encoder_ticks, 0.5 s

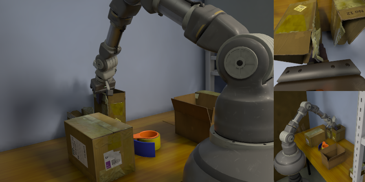R joints -20 49 -12 90 -7 8 17, 698 102 169, 58 -4 -82, -4 100 -7, 7. Torso joints 128. Camera -308 480 418, 85 -48 -20, -50 -86 -6
1821,2608,1906,3066,1974,2139,2241,7,128

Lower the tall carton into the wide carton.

1848,2403,1882,3263,1939,2145,2189,0,128
